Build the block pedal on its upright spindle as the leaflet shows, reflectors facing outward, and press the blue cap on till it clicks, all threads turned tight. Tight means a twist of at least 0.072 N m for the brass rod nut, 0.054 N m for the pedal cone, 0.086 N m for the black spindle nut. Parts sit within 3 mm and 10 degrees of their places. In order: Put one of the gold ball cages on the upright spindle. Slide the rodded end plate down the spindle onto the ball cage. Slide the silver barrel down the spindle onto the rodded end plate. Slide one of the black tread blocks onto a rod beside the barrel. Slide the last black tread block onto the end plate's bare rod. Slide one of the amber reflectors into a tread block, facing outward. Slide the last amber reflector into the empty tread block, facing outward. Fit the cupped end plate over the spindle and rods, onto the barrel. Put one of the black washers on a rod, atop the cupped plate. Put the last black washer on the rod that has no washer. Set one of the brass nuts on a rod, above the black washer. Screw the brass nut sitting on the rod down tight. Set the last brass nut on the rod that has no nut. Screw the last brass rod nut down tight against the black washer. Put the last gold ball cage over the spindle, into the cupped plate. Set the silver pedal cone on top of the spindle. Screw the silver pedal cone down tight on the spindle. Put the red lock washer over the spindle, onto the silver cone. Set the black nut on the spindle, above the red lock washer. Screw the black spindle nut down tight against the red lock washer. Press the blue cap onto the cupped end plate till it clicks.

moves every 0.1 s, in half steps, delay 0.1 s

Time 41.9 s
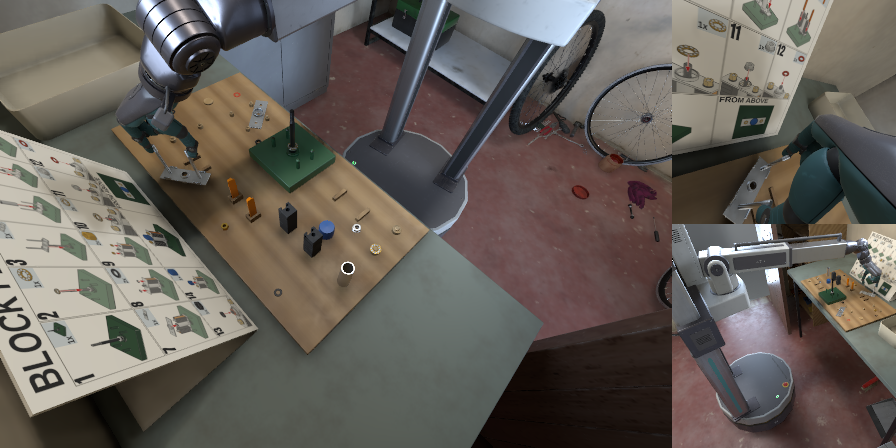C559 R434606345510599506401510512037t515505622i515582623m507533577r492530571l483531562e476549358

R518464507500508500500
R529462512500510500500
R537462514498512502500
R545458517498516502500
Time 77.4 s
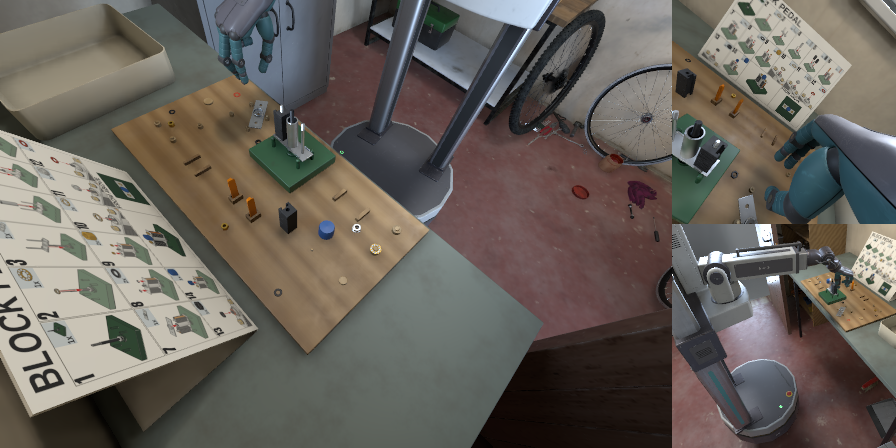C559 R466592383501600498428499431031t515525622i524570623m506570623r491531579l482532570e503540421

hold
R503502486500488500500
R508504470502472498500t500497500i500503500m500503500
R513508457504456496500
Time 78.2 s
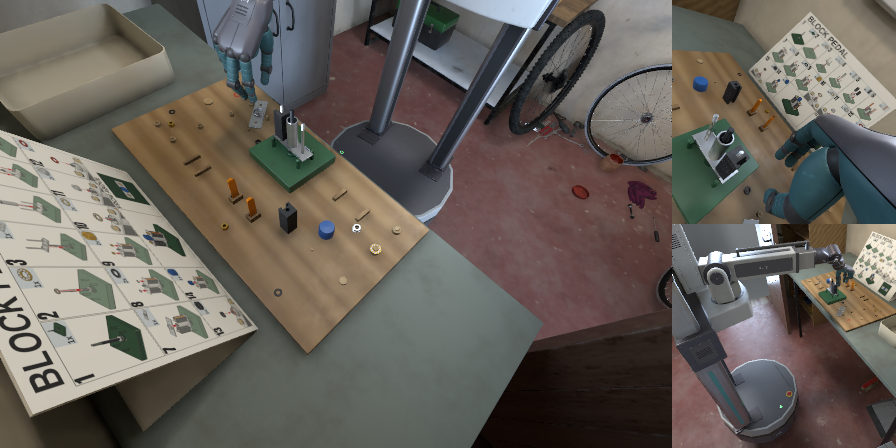C559 R470594371503600504469504405036t515522622i524573623m506573623r491531579l482532570e492541410

R517508449506424498500
R517508451506424498500
R515508451506424500500
R515506453506424500500
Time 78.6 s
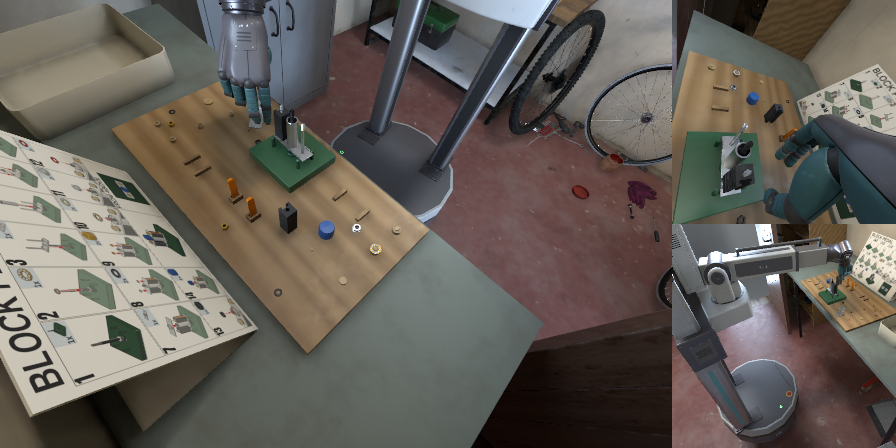C559 R474596361499600509523509403036t515522622i524573623m506573623r491531579l482532570e483541396

R515506455508426503500
R515506455506426504500
R515506457506426504500
R517506457506426504500
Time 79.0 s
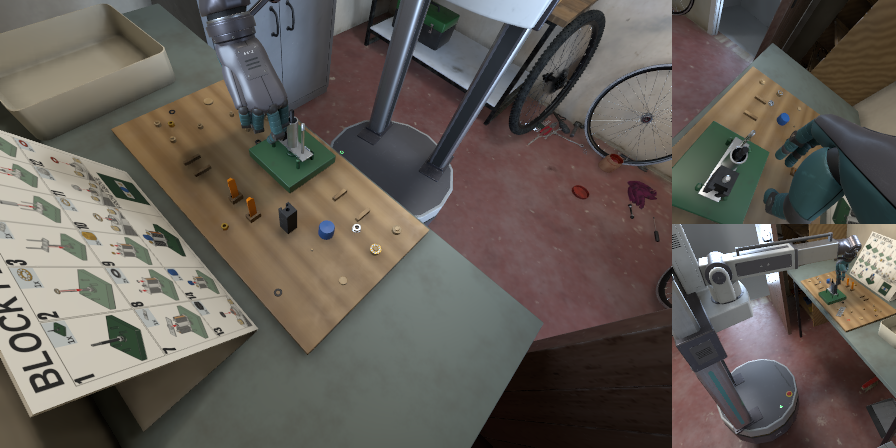C559 R477597351490599511570515430036t515522622i524573623m506573623r491531579l482532570e478542377

R517508455504426506500
R517508455502424506500
R515506457502426506500
R517506455502426506500
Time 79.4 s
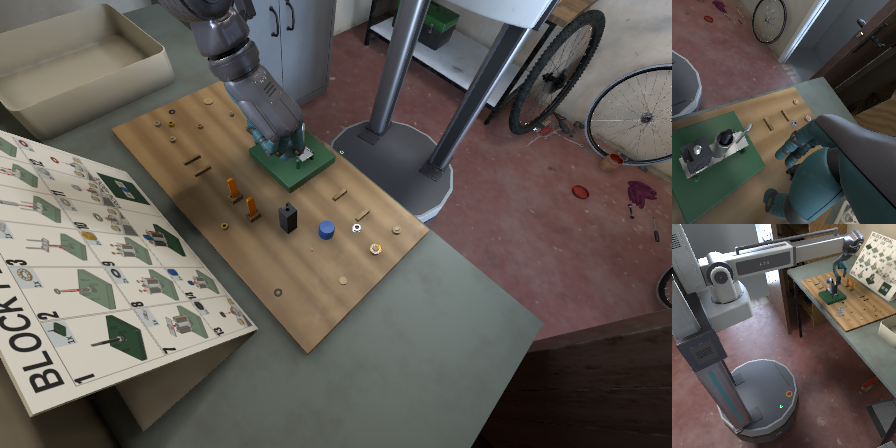C559 R481599342481598505596520478036t515522622i524573623m506573623r491531579l482532570e480542358

R517508455502428506500
R517508453499426508500
R517510451497426508500
R517512449498430506500
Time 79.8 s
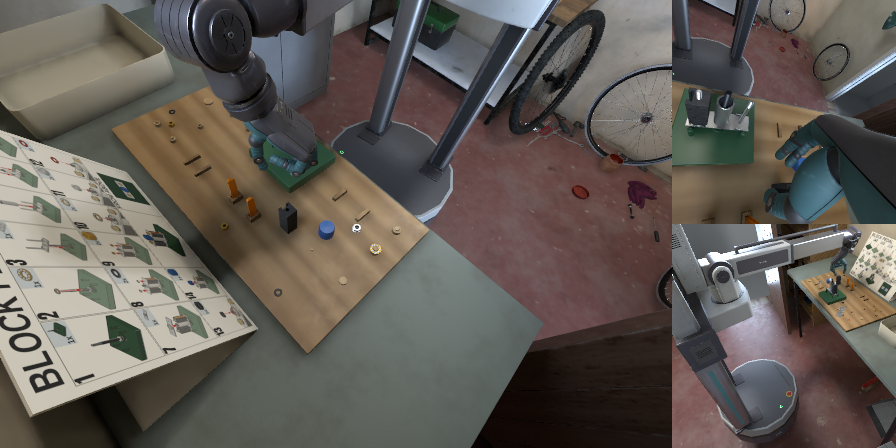C559 R484600332476597493592525530036t515522622i524573623m506573623r491531579l482532570e487543342

R517516451496436504500
R512520463496450504500
R507522478498466504500
R503514490498482502500
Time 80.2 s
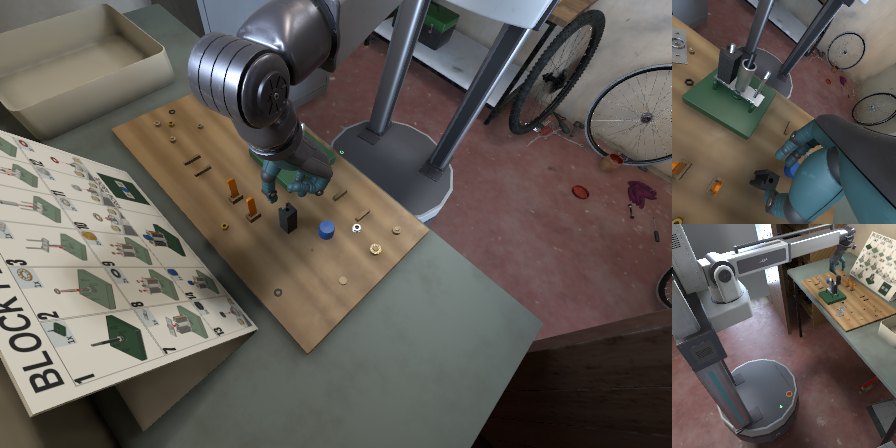C559 R488604322479596481571528565036t515522622i524573623m506573623r491531579l482532570e494546332

hold
hold
hold
hold
hold
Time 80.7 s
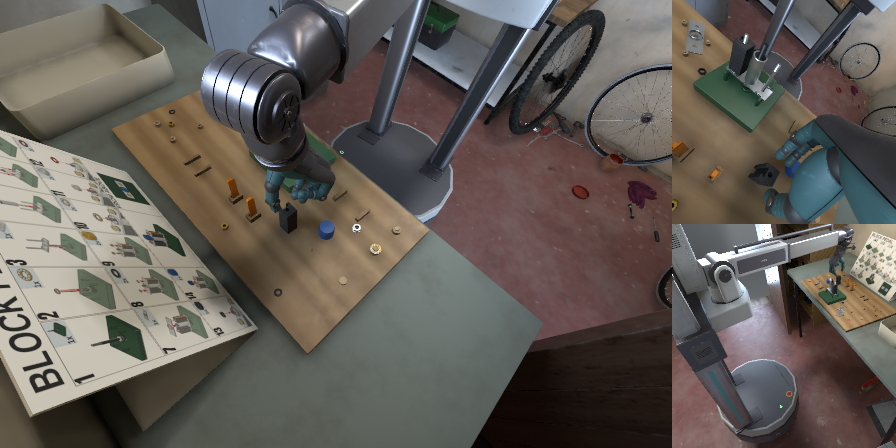C559 R488605322480596479567529568036t515522622i524573623m506573623r491531579l482532570e495547332

R498500502
hold
R498500502
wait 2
R498508500
R498518500
R498526500
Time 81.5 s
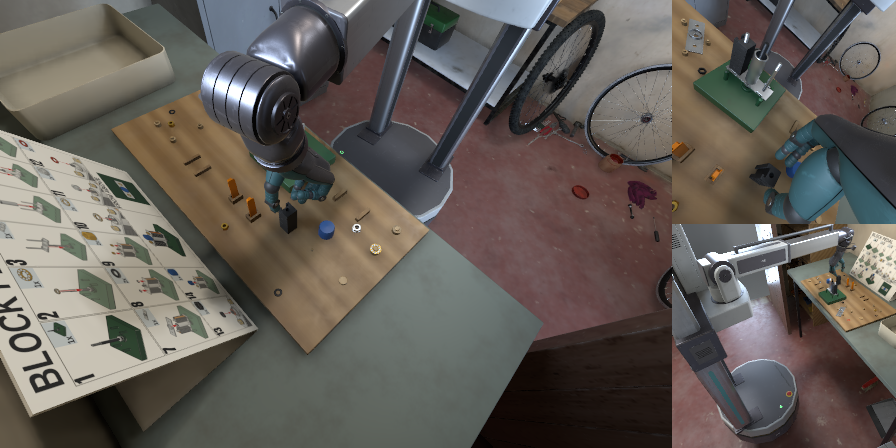C559 R488607322480596479568529568036t515522622i524573623m506573623r491531579l482532570e495548332

R498530500
R498528500
R498524500
R498520502
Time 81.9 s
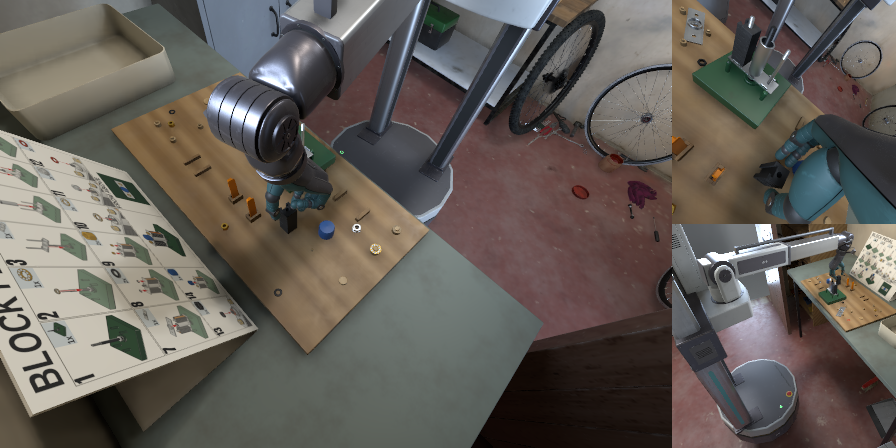C559 R488613322480596479568529568036t515522622i524573623m506573623r491531579l482532570e494554332

R498514502
R498508500
hold
hold
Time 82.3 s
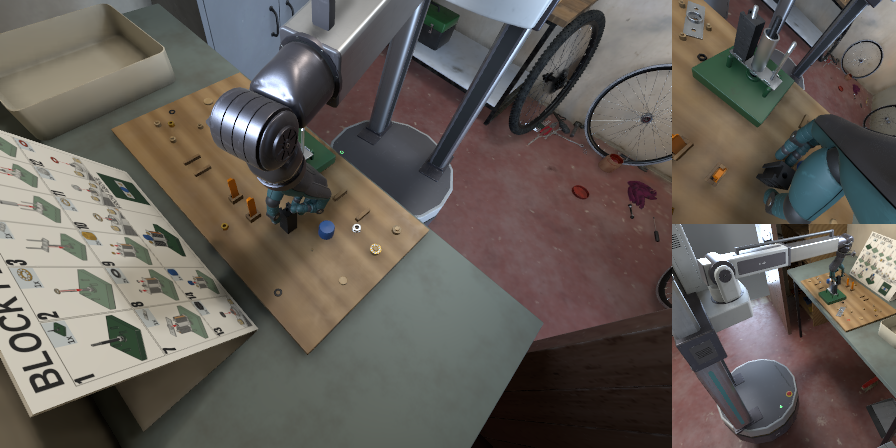C559 R488615322480596479568529568036t515522622i524573623m506573623r491531579l482532570e494556332

Rt500504500i500494500m500496500
Rt500505500i500492500m500494500
Rt500505500i500492500
Rt500504500i500492499m500494500
Rt500504500i500493499m500495500
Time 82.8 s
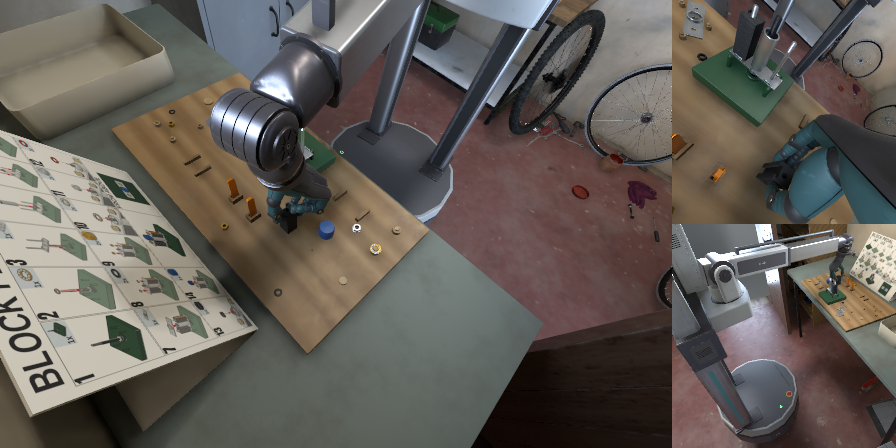C559 R488615322480596479568529568025t515526622i524566623m506568623r491531579l482532570e494555332

Rt500501500i500498500m500494500
Rm500499500
Rt501506498i499497500m500498499r500500498l500500499
Rt501511497i499495499m500496498r500499496l501499496
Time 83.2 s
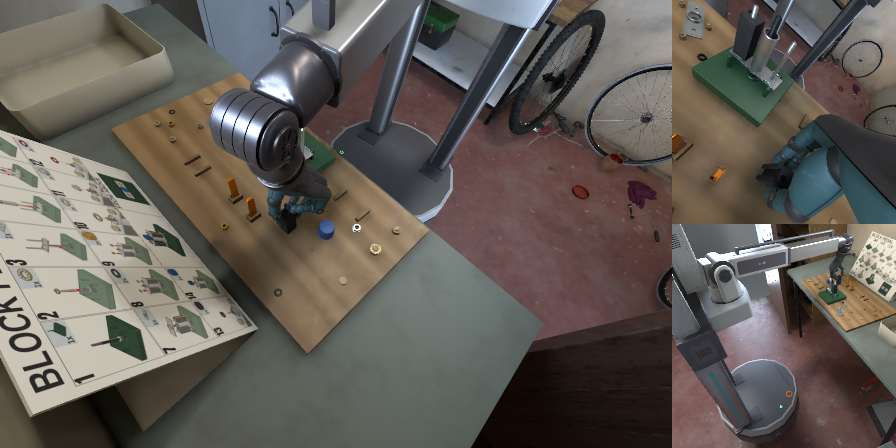C559 R488615322480596479568529568023t515526622i524564623m506565624r491531579l482532570e494555332

hold
Ri499494499m500494498r500499496l502499496
Rr500499496l502500496
Rr500499496l501500496
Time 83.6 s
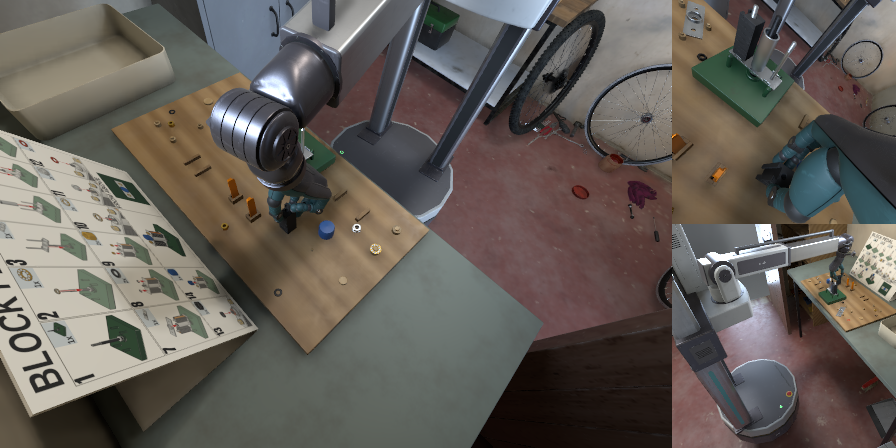C559 R488615322480596479568529568021t515528622i524563623m507564623r492530575l483531565e494556332

Rt501510497r500499496l501499496
Rr500499496l500499496
R498496500r500499496l500499496
R498488500r500499496
